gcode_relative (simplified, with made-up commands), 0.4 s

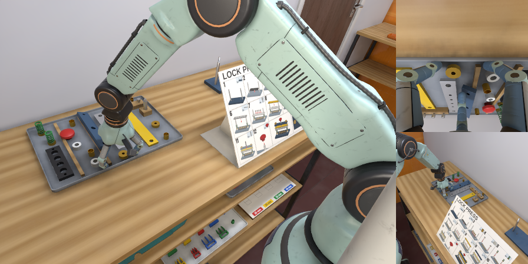R 551 224 24, 21 0 -98, 50 86 11, 88, tips 0 -51 147, 44 28 146, -46 26 146. Base. Camera -30 428 612, 57 -52 -64, -61 -79 9

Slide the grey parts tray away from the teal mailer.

G91 G1 X-50.2 Y-0.7 Z-0.1 A0.0 B0.2 C0.3 S91.2
M100 (thumb) 0.0 -1.8 -0.2
M100 (index) 2.0 -1.9 1.0
